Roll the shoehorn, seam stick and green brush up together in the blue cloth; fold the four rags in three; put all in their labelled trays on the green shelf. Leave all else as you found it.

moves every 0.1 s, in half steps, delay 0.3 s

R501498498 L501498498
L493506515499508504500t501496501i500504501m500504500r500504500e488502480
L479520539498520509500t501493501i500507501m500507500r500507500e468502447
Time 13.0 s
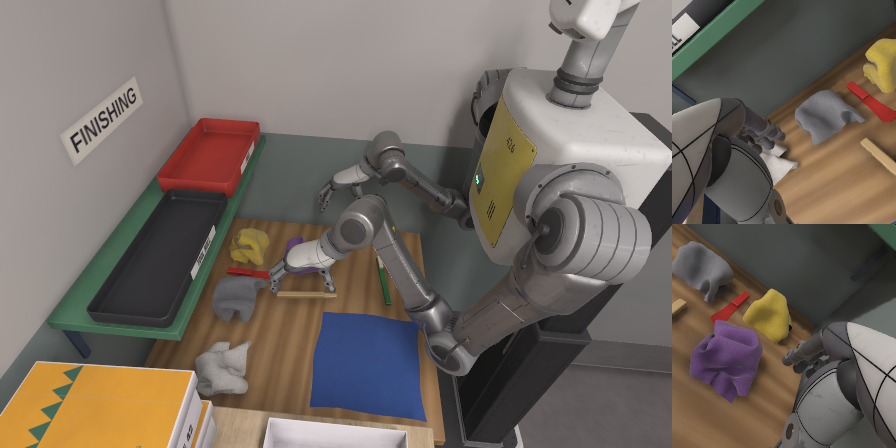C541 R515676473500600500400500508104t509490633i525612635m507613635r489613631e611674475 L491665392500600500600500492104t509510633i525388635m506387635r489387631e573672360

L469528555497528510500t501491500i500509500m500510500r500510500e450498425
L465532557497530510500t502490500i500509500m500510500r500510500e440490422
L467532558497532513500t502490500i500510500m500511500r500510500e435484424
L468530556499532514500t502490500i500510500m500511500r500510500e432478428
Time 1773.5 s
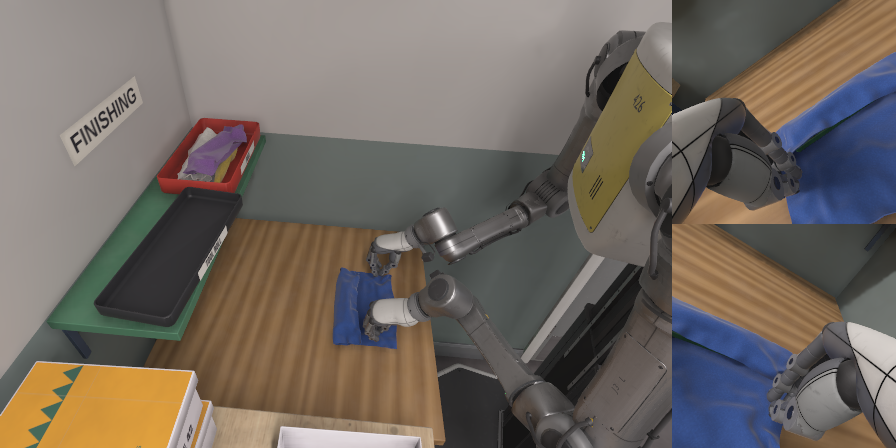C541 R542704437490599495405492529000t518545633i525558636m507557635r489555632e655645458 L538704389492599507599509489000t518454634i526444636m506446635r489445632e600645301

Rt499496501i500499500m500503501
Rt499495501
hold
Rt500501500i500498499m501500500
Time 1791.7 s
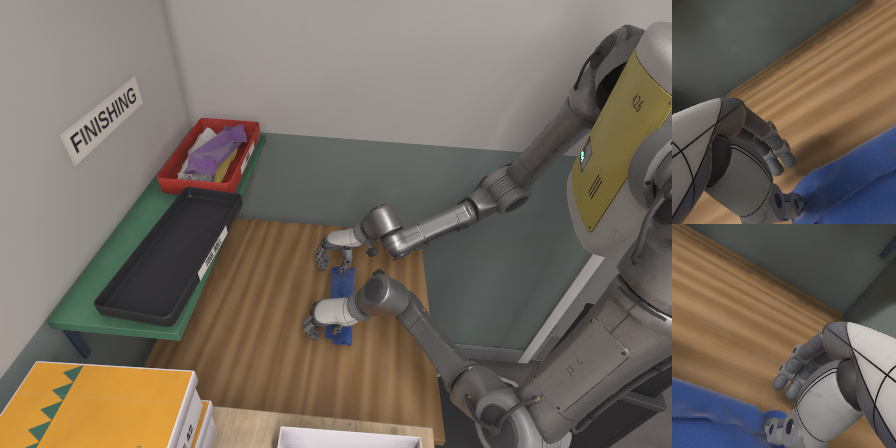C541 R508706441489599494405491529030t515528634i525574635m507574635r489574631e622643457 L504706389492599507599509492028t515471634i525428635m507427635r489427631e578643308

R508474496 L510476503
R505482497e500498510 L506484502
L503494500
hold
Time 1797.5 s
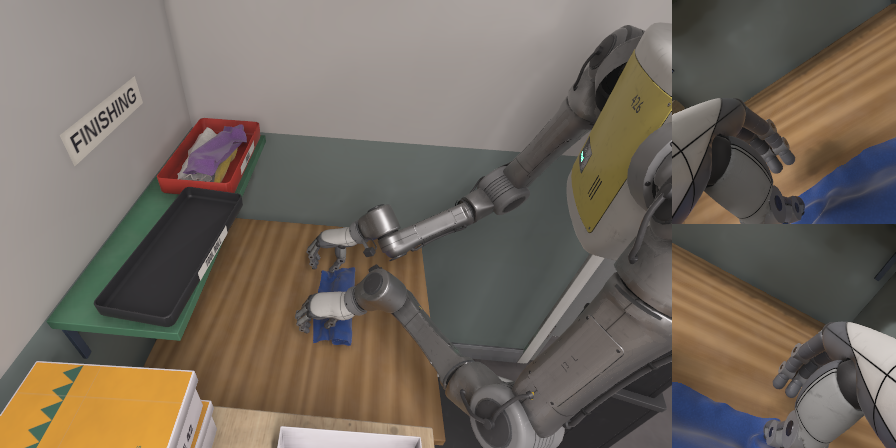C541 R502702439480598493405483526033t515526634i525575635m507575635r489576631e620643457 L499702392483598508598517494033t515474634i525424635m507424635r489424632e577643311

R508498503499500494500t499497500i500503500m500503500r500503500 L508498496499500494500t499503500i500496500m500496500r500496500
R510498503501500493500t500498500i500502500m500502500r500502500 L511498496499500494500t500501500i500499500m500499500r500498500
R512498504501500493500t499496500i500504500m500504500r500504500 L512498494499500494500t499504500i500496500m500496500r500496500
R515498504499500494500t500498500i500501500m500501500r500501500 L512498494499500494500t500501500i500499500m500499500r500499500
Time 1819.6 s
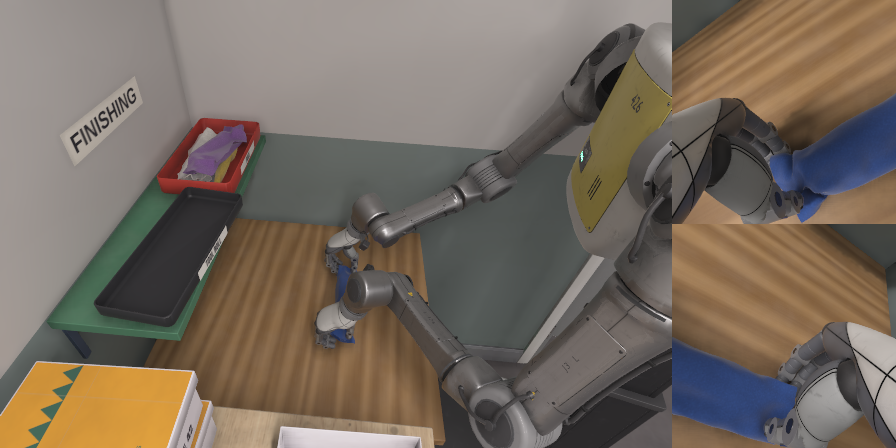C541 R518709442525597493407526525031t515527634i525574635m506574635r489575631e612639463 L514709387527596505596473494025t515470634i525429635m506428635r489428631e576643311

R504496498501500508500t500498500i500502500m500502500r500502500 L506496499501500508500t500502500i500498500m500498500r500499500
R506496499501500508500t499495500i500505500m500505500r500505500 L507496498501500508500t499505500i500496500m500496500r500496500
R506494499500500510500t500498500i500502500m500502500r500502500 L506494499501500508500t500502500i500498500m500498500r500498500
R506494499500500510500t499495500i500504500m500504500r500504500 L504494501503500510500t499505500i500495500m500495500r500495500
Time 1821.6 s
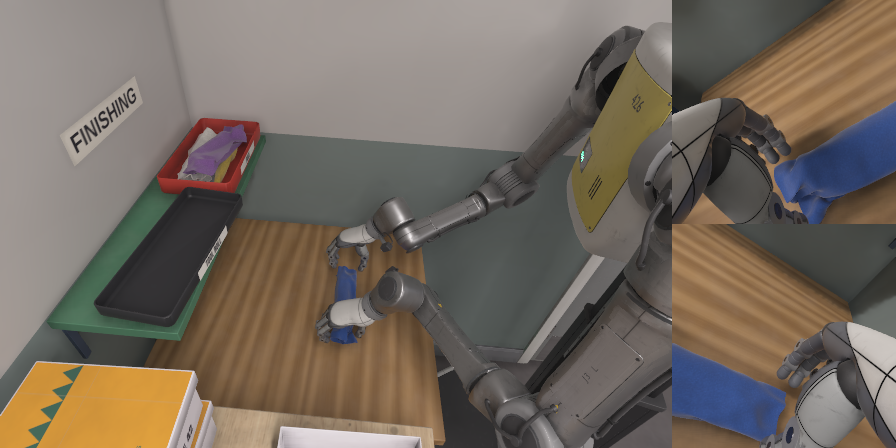C541 R519704442498600495403500525061t512512634i525590635m507590635r488590631e629642463 L515704387501600506600500494061t512488634i525411635m507411635r489410631e586645307

R502514501500496503500 L502514501
R503514500502496501500m500501500 L502512501r500499500
R503510500 L503510500
R501510498 L501510498
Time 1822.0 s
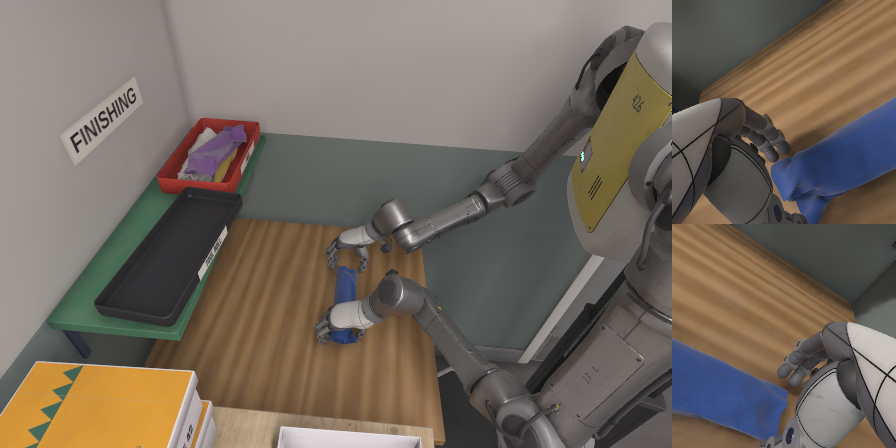C541 R519706442498600495403499524065t512511634i525591635m507592635r488592631e628642464 L515706386500600507600500494065t512489634i525408635m507408635r489408631e586645307

R501510498 L501510498
R501508498 L501508498
R503508500 L501506498
R503508500 L503508500
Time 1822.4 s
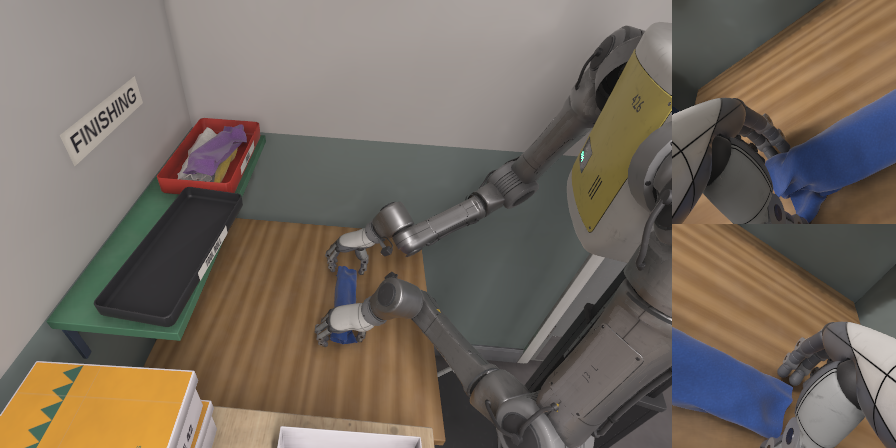C541 R519709443498600495402499522067t512509634i525593635m507593635r488593631e628643463 L515709387500600507600500494068t512491634i525407635m507407635r489407631e586645307

R503506500 L502506501
R500502500 L501504498
hold
L501500498
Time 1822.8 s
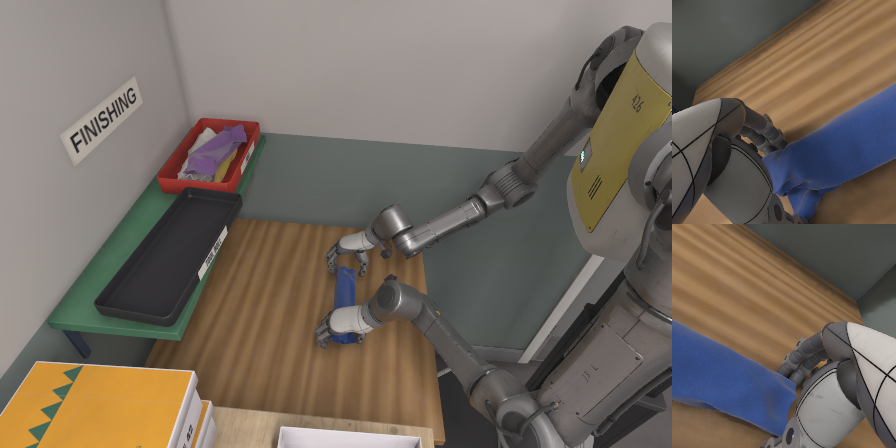C541 R519711443498600495402499522067t512509634i525593635m507593635r488593631e628643462 L515711387500600507600500494068t512491634i525407635m507407635r489407631e587645308

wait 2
Rt500502500i500497500m500497500r500497500 L503498500499500502500t500497500i500503500m500503500r500503500
Rt500506500i500496500m500498500r500495500 Lt500494500m500502500r500506500
Rt501515499i499491500m500496500 Lt500499500i500501500m500501500r500501500
R503500500499500502500t501517498i499490499m500495499r500495500 L501498498502500501500t500498500i500503500m500503500r500502500
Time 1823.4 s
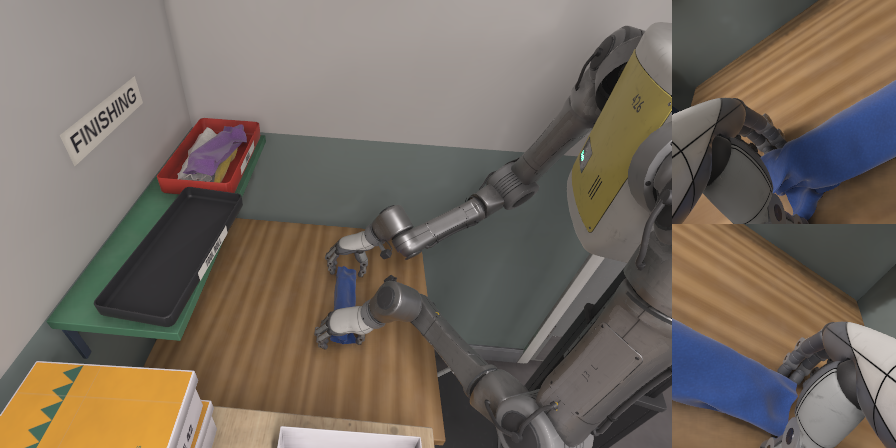C541 R519712443498600495402499522067t512509634i525593635m507593635r488593631e628643462 L515712387500600507600500494068t512491634i525407635m507407635r489407631e587645308

Rt502524495i499485498m500490498r500493500 Lt501496500i500505500m500505500r500504500
Rt501521495i500486498m500488498r500491500 Lt501496500i500505500m500505500
R501498498502500501500t500513497i500490499m500490499r500491500 Lt501496500i500505500m500505500r500505500
Rt499503500i500495500m500493500r500491500 L500498500500500503500t501496500i500505500m500505500r500505500
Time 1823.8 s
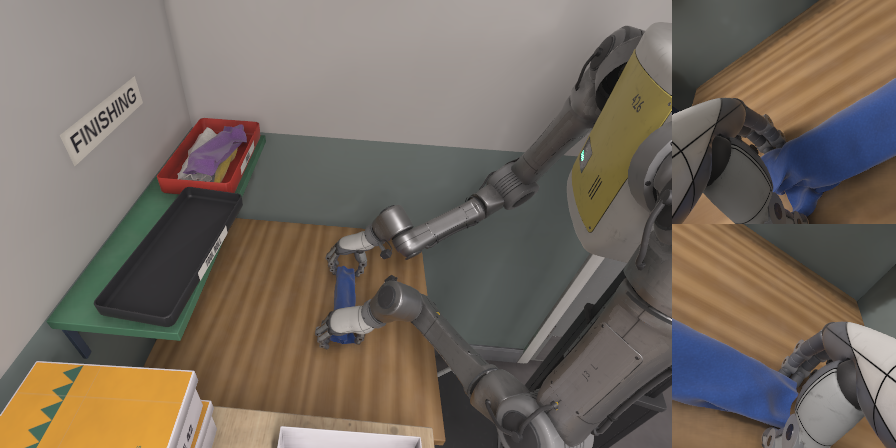C541 R519712443497600495402498522047t514523634i524584635m507588635r488588631e628643462 L515712387499600506600501494062t512488634i525410635m507410635r489410631e587645308

Rt498496502m500496501r500492500 Li500505500m500505500r500505500e493498499
Rt498495502i500500501 Lt501496500i500505500m500505500r500505500
R501498498500500503500t498493502i500502501m500500501r500499500 Lt501496500i500504500m500504500
Rt498492502i501504501m500501501r500502500 L504500501t501496500i500504500m500504500r500504500
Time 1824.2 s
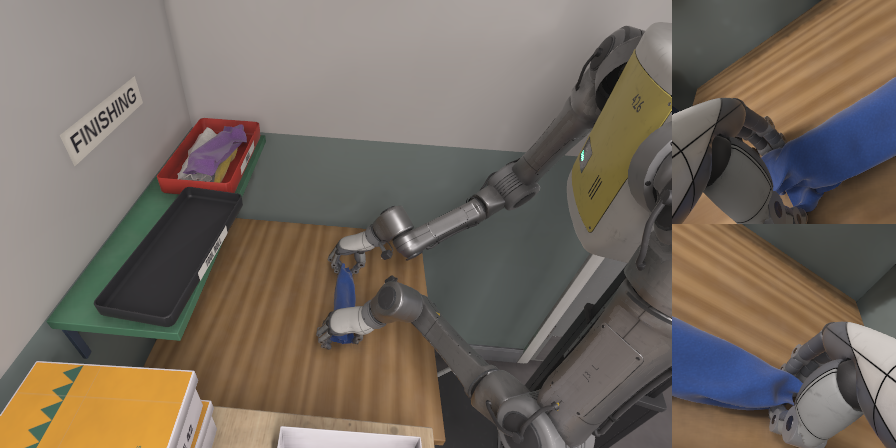C541 R519712443497600495403498522016t517541630i524570633m507576633r488578632e629643462 L515712387499600507600501494051t513484634i525416635m507416635r489416631e587645308

R503498500t498491502i501505501r500504500 L504498501499500502500t501496500i500503500m500503500
Rt499495502i501502501m500499501r500501500 L503498500500500503500t501496500i500504500m500504500r500504500
Rt500501500i500499500m500499500r500497500 Lt501496500
R502498501500500503500t501510498i499494499m500498499r500494500 Lt501496500i500504500m500504500r500504500
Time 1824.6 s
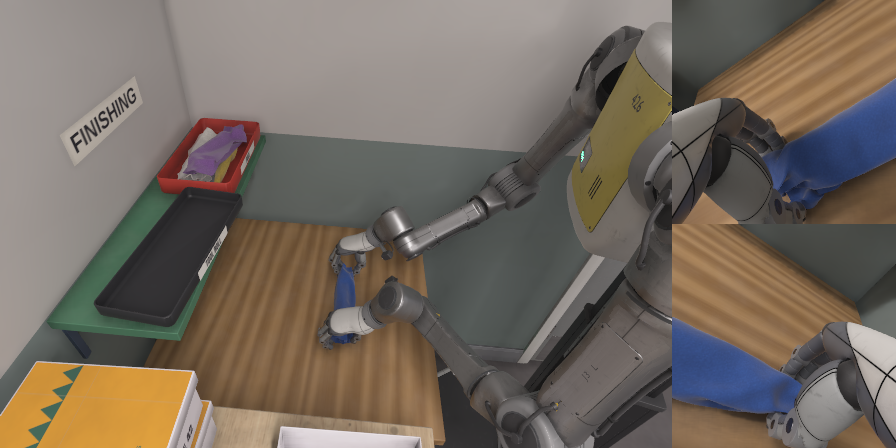C541 R519712442496600496403497522024t516533633i524571635m507574635r488573632e629643461 L515712387498600507600502494039t514478634i525423635m507422635r489422631e586645307

Rt502519495i499489497m500495498e499500504 L501498498499500502500t501496500i500503500m500503500
Rt502525492i499486496m500493498 Lt500495499r500504500
R501498498t501519493i499489497m500493498r500498500 L503498500500500503500t501484496i499508498m500505499r500506500
R501498498500500503500t500513495i499492498m500495499r500497500 Lt502475492i499514496m500508497
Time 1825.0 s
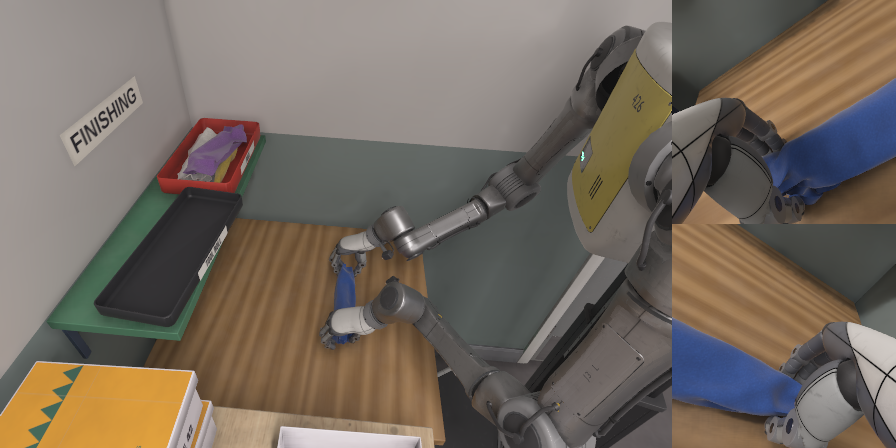C541 R519712443495600496403496522024t516532633i525572635m507573635r488571632e629643461 L515712387497600507600504494030t515473634i525427635m507427635r489426631e587645307

Rt500512495i499490497m500496499r500496500 L503500500t502476491i499514495m500508497r500504500
R503498500500500503500t500512495i499489496m500496499 L502500501500500503500t501485494i499510497m500506498r500503500
R503500500500500503500t500513495i499488496m499496499r500497500 Lt500488495i499509497r500503500
R503500500500500503500t500513494m499496499 L501498498500500503500t500488495i499510497m500504499r500503500
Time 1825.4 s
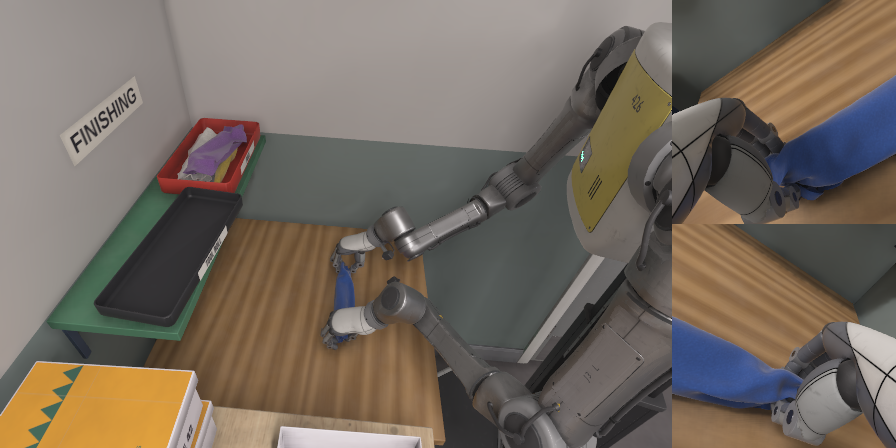C541 R519712443494600496403495522002t519548629i524565634m507566633r488568632e630643462 L515711386496600507600505494014t517462632i524433634m507431635r489432631e587645307

R503498500500500503500t500513494i498487496m500495499r500498500 L501498498500500503500t500487495i499511496r500503500
Rt500514494r500498500 L501498498500500503500t500487495m499505499r500503500
R501498498500500503500t500514494i498486495 L503498500500500503500t500486494i498512496
R501500498t501515494m500496499 L503498500500500503500t500486494m500505499r500502500
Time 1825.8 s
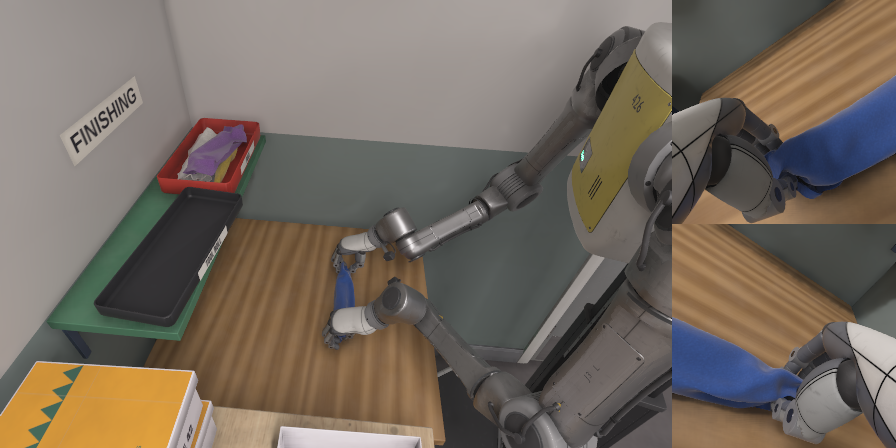C541 R519712443492600496403493522000t519549630i525565634m506564633r489564632e631643461 L515712387494600507600506494000t518453630i525438633m507437633r489436631e588645307

R503500500502500501500t501515494i498485495r500499500 Lt501485494i498513496m500505499
R503498500502500501500t501515494 Lt501485494r500502500
Rt501516493i497484495m500495499r500498500 Lt501484493i497514495m500506498
Rt501516492i497484494 Lt501483493i497515495r500502500
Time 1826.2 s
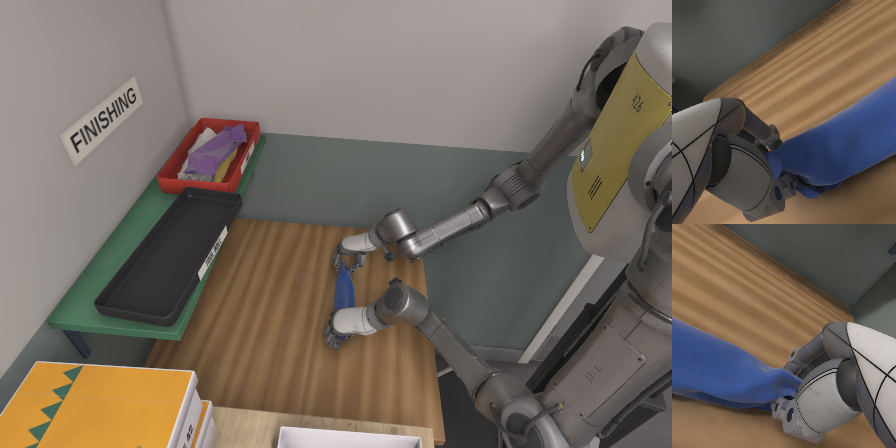C541 R519712443491599496403492522000t519549630i525565635m506562633r489562632e631644461 L515711387492599507600508494000t518453630i525438634m506439633r489439631e588645307

Rt501516492i497483494m500495498r500498500 Lt501483493m500506498
Rt501517492m500495498 Lt501482492i498515494m500506497r500502500
Rt501517492 Lt501481492i497516494m500507497r500502500
Rt501517492 Lt501481492
Rt501518492r500499500 Lt501481492
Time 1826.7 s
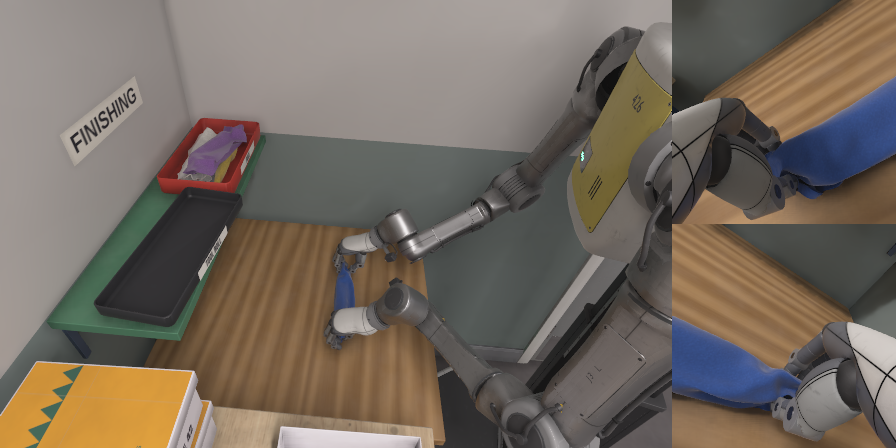C541 R519712443490599497403491522000t519549631i525565636m507561634r489559632e632644461 L515711387492599507599509494000t518453631i525438635m506440634r489443631e588645307

R500494500t501518492i498483493 L501494498t502481491i498517493m499508497r500501500
R501488498500502500500t501518492m500495498 L501488498t502480491
R501484498t501518492 L503486500t502480491
R501484498499502502500t501518492i497482494 L503486500t502480491i497517493r500501500
R503484500499502502500t501518491m499494497 L502486501t502480491
R503486500t501518491i497482493r500499500 L500484500t502480491
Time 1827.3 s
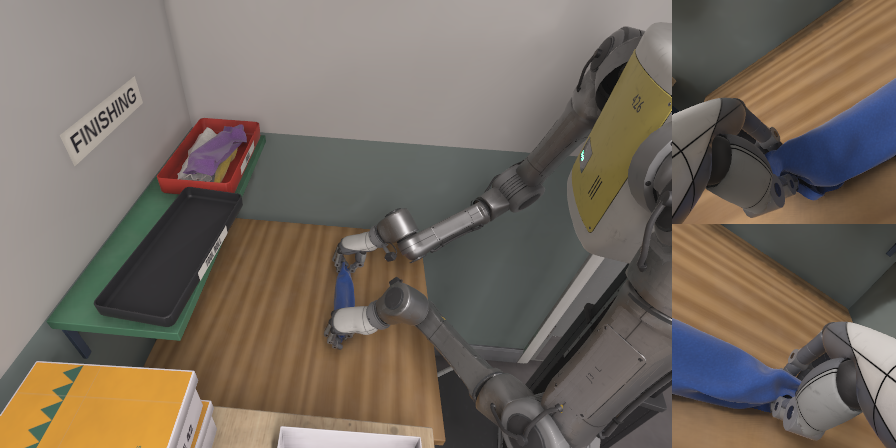C541 R519711443490599497403491522000t519549631i525565636m507561634r489558632e632644461 L515711387492599507599509494000t518453632i525438636m506440635r489444631e589645307

R501486498500502500500t501519491 L500484500t502480491
R501484498t501518492i497482493 L503484500t502480491
R501484498499502502500t501518492 L503486500t502480491i497518493
R501486498499502502500t501518491m500499500 L503486500t502480491
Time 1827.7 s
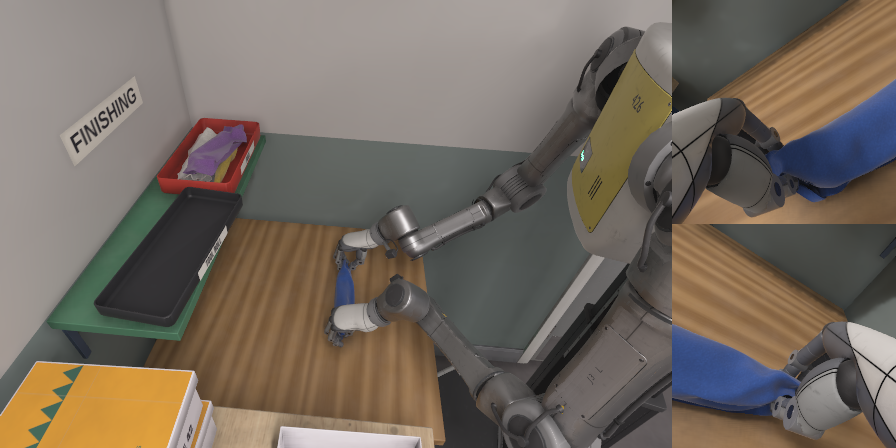C541 R519708442489599496403491524000t519549631i525564636m506557632r489558632e633644461 L515708387492599507599508494000t518453632i525438636m506440635r489445631e589645307

R501486498t501518491 L502486501t502480491m500508497
R501486498500502500500t501518491m500498500r500499500 L502484501t502479490
R503484500t501518492i497481493 L500484500t502479490m500508496
R501484498500502500500t501519491 L501486498t502479490r500501500
